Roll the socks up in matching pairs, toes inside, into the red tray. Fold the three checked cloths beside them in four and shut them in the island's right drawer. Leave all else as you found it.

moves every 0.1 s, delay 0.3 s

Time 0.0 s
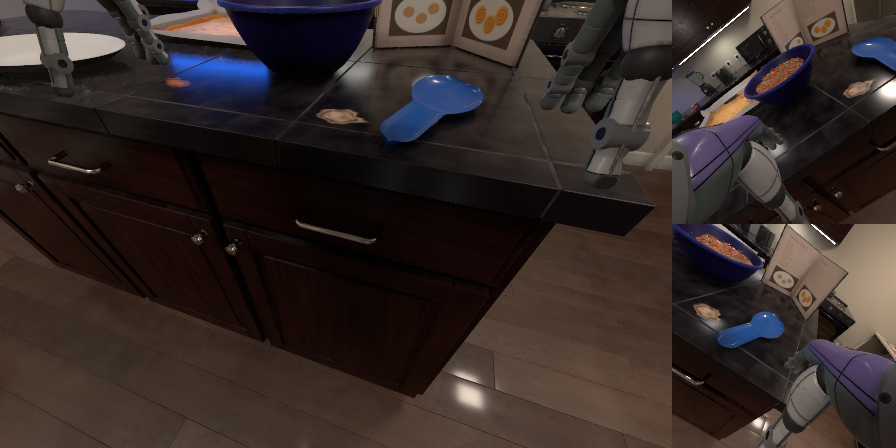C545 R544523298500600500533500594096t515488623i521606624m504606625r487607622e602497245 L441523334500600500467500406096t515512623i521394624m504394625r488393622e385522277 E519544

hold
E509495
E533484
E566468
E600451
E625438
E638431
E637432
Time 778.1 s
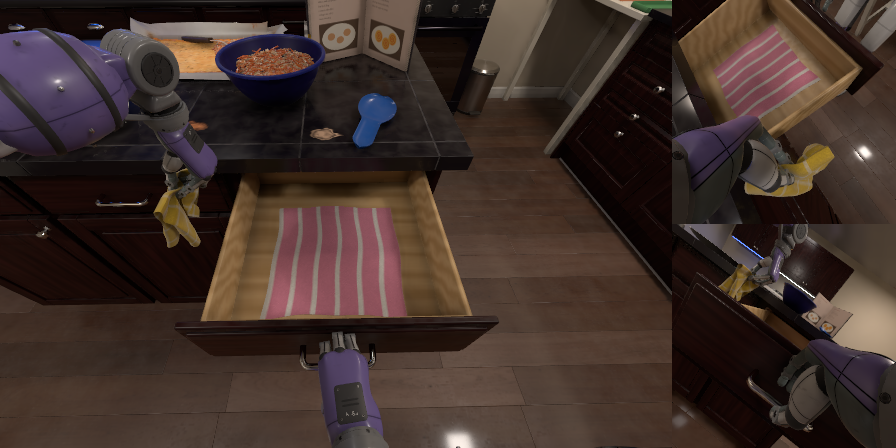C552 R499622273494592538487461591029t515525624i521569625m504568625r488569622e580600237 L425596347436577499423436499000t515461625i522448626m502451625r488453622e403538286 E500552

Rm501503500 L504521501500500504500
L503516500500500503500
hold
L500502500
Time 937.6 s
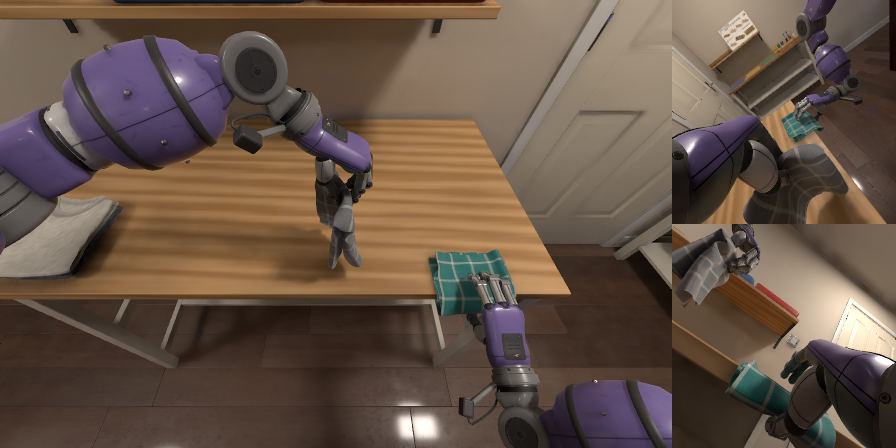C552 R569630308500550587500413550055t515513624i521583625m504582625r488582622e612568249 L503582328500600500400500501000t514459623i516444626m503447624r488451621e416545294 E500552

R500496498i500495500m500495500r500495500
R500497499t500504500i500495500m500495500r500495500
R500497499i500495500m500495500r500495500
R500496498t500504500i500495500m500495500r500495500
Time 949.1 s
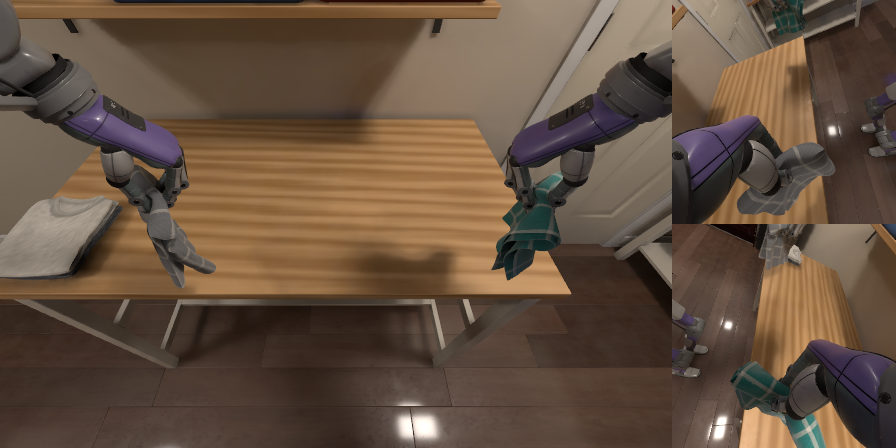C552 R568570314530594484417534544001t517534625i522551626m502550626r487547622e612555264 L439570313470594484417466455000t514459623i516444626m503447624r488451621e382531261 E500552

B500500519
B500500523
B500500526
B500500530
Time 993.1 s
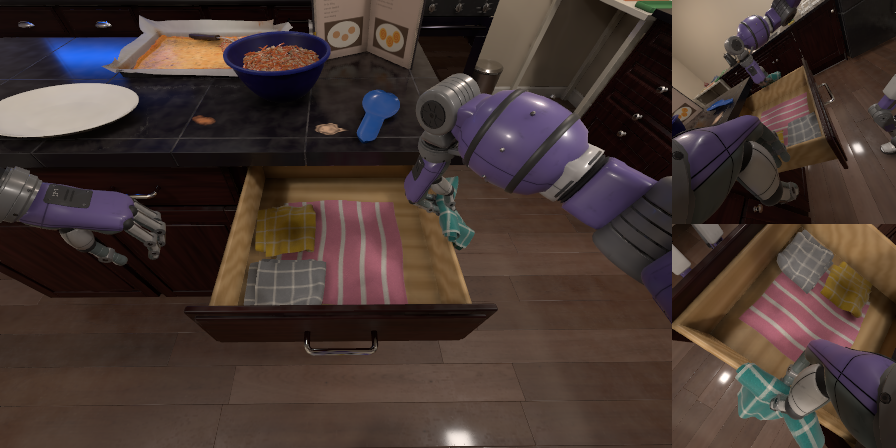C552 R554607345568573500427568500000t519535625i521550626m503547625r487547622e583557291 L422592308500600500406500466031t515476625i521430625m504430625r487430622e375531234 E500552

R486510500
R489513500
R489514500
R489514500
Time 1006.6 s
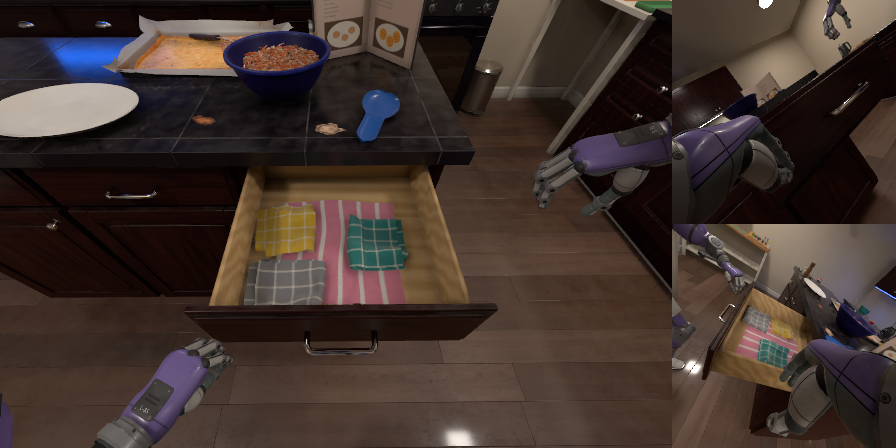C552 R593581324501600500406500533048t515515625i521577626m504578626r487578622e622546247 L456629278519584550471554421000t515457623i522447625m504449624r487449622e441578166 E500552

L500500500500500500500e499500500
Le499500500
L500500500
hold
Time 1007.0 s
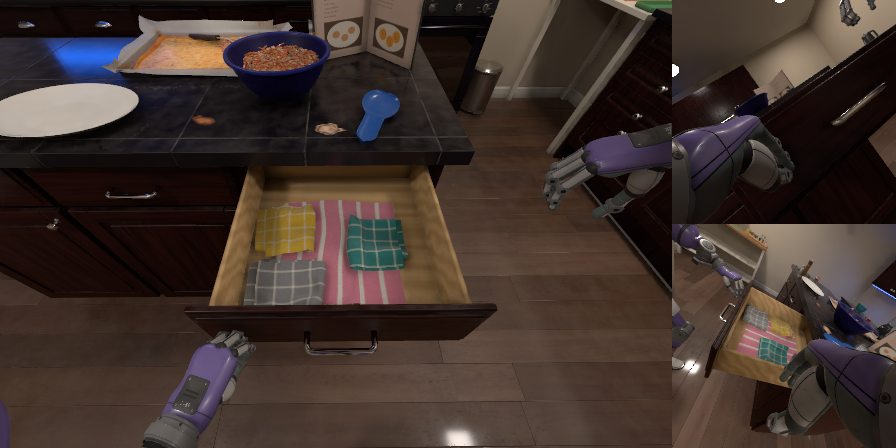C552 R595581323500600500406500534048t515515625i521577626m504578626r487578622e623545246 L461630281515582555479557421000t515457623i522447625m504449624r487449622e443579167 E500552

L500500501
L500500505501499500500
L500500510e501507506
L500500513501499500500e502510509
L500500514501499499500e503511510
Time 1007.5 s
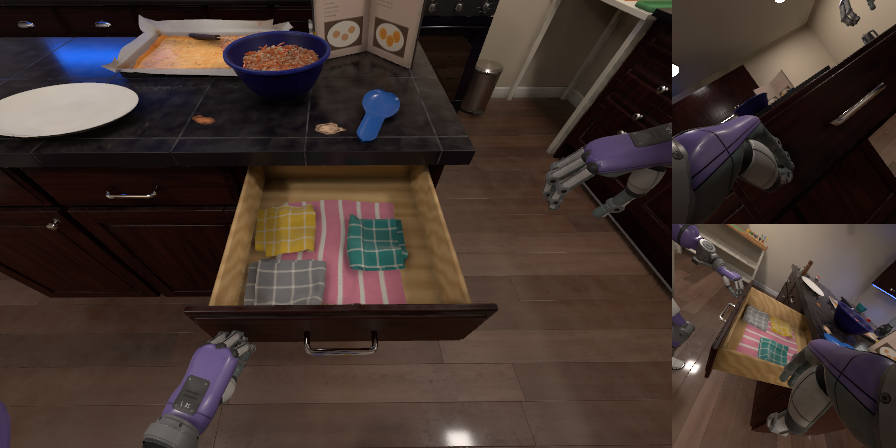C552 R595581323500600500406500534048t515515625i521577626m504578626r487578622e623545246 L461630281515582555479557421000t515457623i522447625m504449624r487449622e443580167 E500552

L500501517502498499500e503513512
L500501520502498499500e503514514
L500500522502498500500e504515516
L500500524502498500500e506516518
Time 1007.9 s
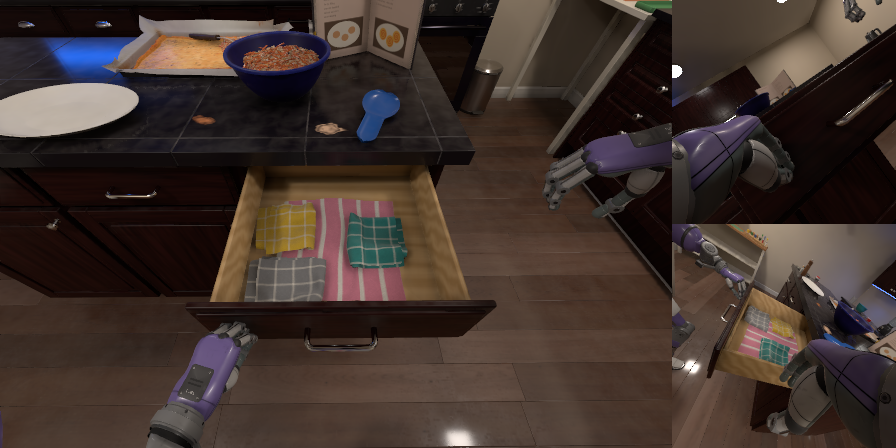C552 R595581323500600500406500534048t515515625i521577626m504578626r487578622e623545247 L461630287515581557481559422000t515457623i522448625m505450624r488450621e444584171 E500552

L499500527503498499500e510518521
L499500529503498499500
L500500531504497499500
L500500532504497499500
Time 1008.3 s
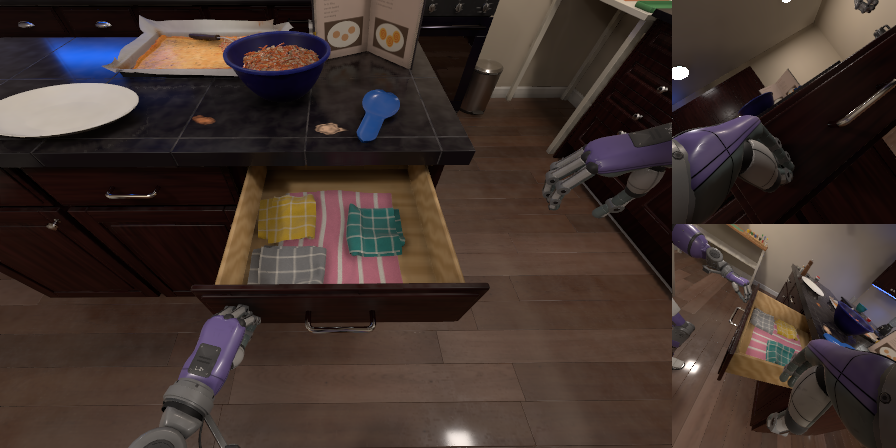C552 R595581323500600500406500534048t515515625i521577626m504578626r487578622e623545247 L461630296513579560483562423000t515457623i522448625m505451624r487450621e446591178 E500552

L500500533503498500500r500499500
L500500533503498500500
L500500534504497500500
L500500534504497499500
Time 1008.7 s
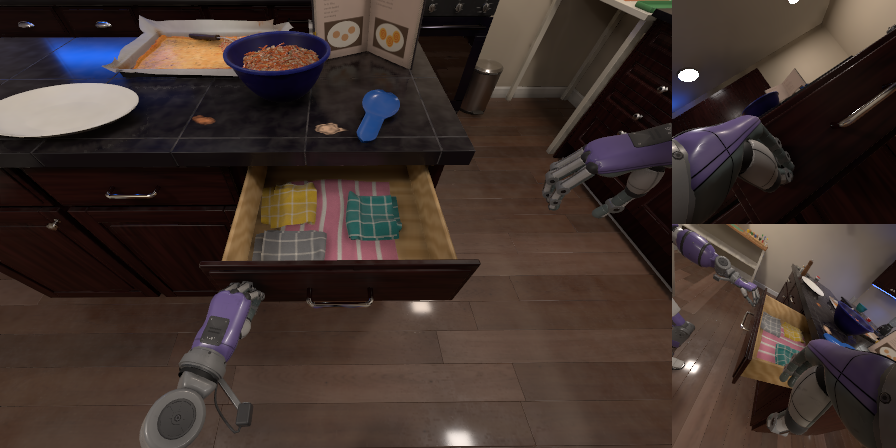C552 R595581323500600500406500534048t515515625i521577626m504578626r487578622e623545247 L461630308512575565487566426000t515457623i522448625m505451624r487450621e451598189 E500552

L500500534503497499500
L500500534503497500500t500497499
L500500533504498500500
L500500534504498500500
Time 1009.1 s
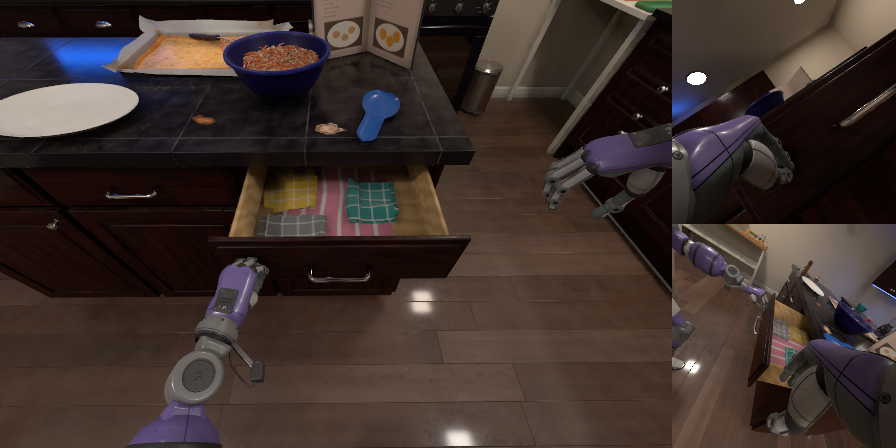C552 R595581323500600500406500534048t515515625i521577626m504578626r487578622e623545247 L461630322510572569490570429000t515457623i522448625m505451623r487449621e453603201 E500552

L500500534503498500500
L500500534502498500500
L500500534502499500500
L500501534502499500500
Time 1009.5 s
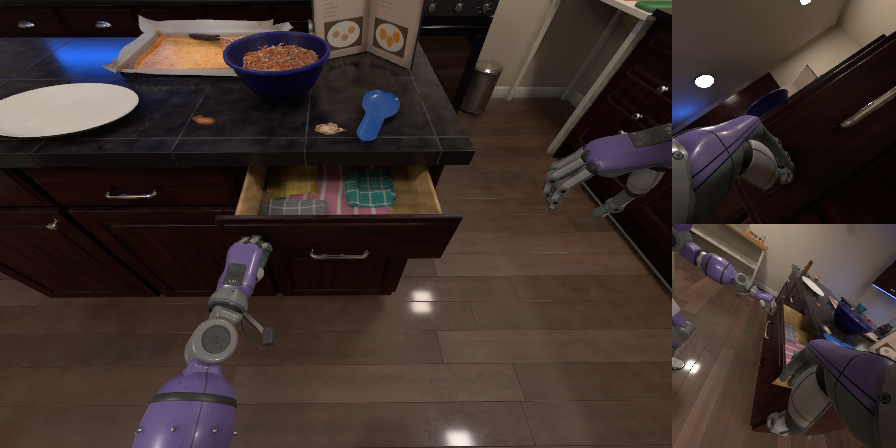C552 R595581323500600500406500534048t515515625i521577626m504578626r487578622e623545247 L461630336508568573493573433000t515458623i521448625m505452623r487449621e452606214 E500552

L500501532502499500500
L500500531502498499500
L500500530
L500500530501499500500e487496532
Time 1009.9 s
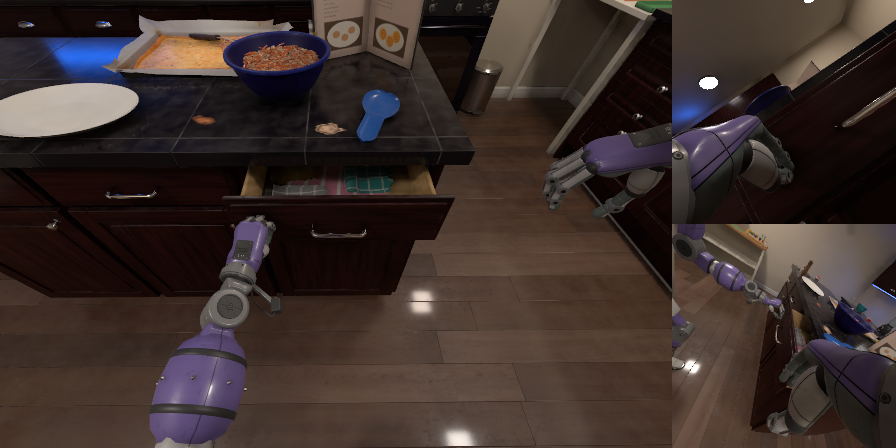C552 R595581323500600500406500534048t515515625i521577626m504578626r487578622e623545246 L461630350506565575494576435000t515458623i521448625m505451623r487449621e449607227 E500552

L500501527502499500500e483494530
L500501525e485493528
L500501521501499500500m499498501
L500501518
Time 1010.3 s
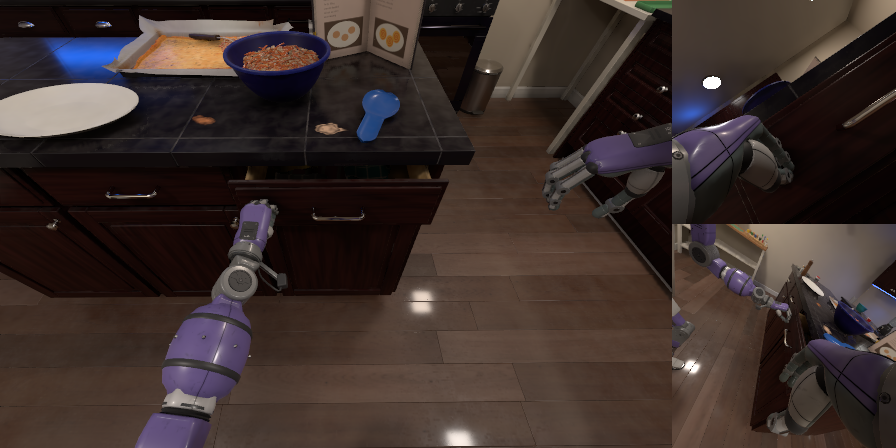C552 R595581323500600500406500534048t515515625i521577626m504578626r487578622e623545246 L461630363505563577496577437000t515458623i521448625m505451623r487449621e444606240 E500552

L500501515501500500500
L500500512
L499500507
Lm500498501
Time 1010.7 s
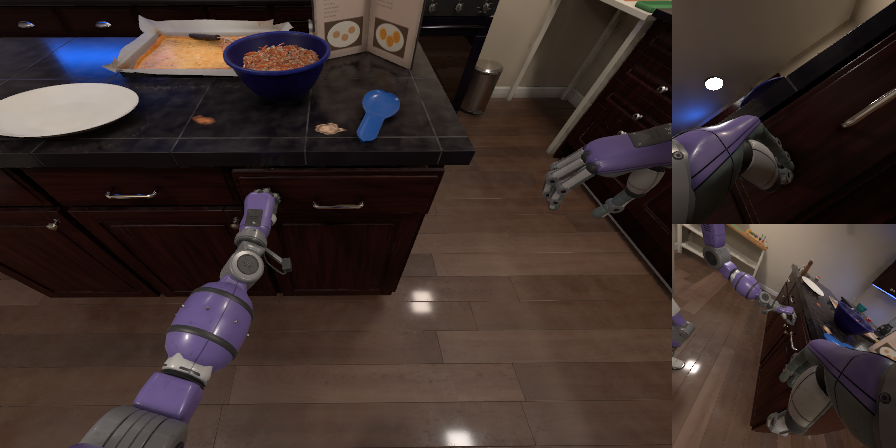C552 R595581323500600500406500534048t515515625i521577626m504578626r487578622e623545246 L461630371504562578497578438000t515458623i521448625m504451623r487449621e441603249 E500552

Lt501497499
hold
L501501501
L501501504
